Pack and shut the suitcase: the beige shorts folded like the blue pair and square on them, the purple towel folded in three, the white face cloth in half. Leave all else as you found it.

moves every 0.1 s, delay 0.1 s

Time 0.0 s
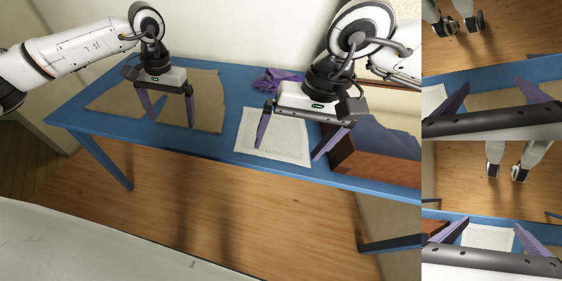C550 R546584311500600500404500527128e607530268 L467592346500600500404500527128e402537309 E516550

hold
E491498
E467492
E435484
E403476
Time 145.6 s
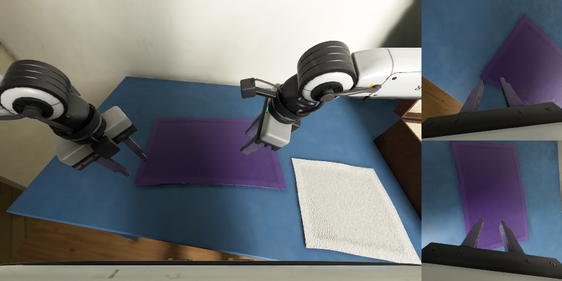C552 R520592323479593529535479591047e606521287 L447598305508599514575484564047e373527265 E500552

R459497522502508508505 L498500499500510501504
R459497522503508509500 L498500499500510501500
R459498522503509510500 L498500499499510501500
R461499523502509509500e472505514 L499501500499511502500
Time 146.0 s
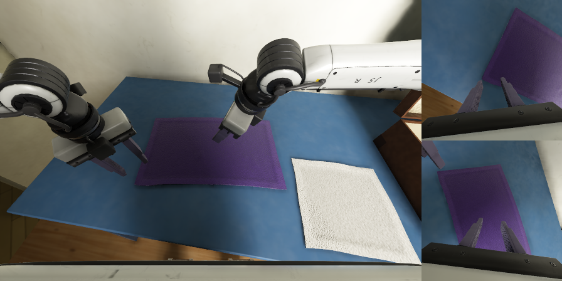C552 R502591333471589535549482585052e593524296 L446598305508599512584487552052e373527265 E500552

R462501523502508508500e471506513 L499502500499511502500
R462503523503507508500e469508512 L499502500498511502500
R462506523502507508503 L499504500498511502503
R462509523502507507500 L499506500498511502500
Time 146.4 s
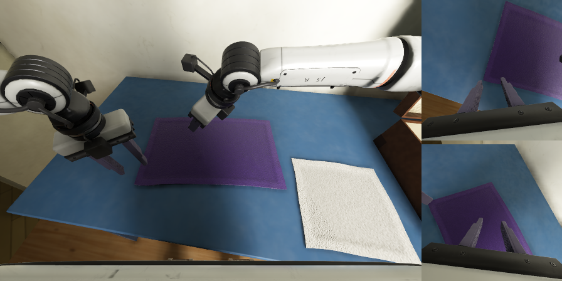C552 R484592343465584541561487578052e579527301 L446599305507599508593491537052e374528267 E500552

R463510523502506507504 L499507500498511502500
R464512523502506507500 L499508500498511502500
R464514524503507507505 L499509500498511502500
R465516523503507507500 L500509500498510502500e504499506
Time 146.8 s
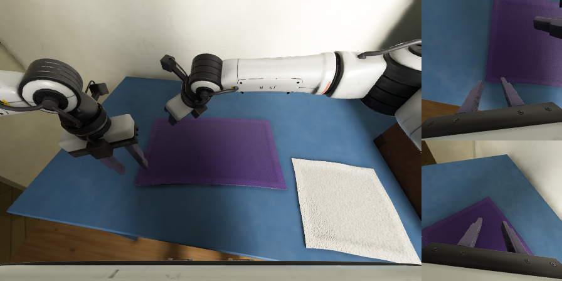C552 R468596353462580547570492571057e564535304 L445602305505600504598495520052e375529269 E500552

R466517522502506507500 L500509500499510502500
R469516521502506506500 L500509500499510502500
R472515519502506505500 L499509500498508502500
R479513514502504504500 L499507500499506502500
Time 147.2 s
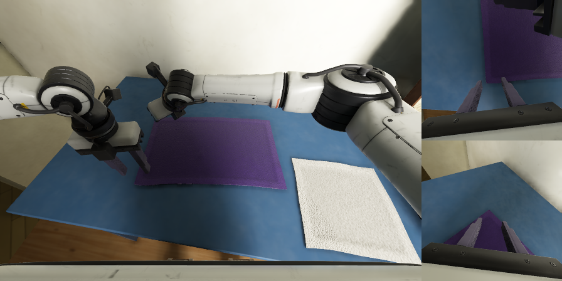C552 R453603363459575552577498563057e548543302 L445606305502600501600498505055e377529272 E500552

R488509510502502503500 L500504500500504501500
R495504505501501502500 L501502500500502500500
hold
hold
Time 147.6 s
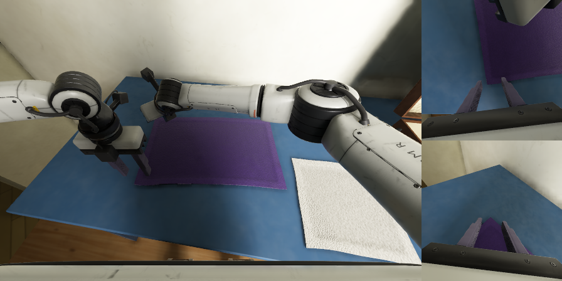C552 R447606366458572555579500561057e544545301 L445608305501600500600499500055e378529272 E500552

hold
R499504502 L499505500500500499500
R498509503 L499510499
R497514503 L499514499500500498500
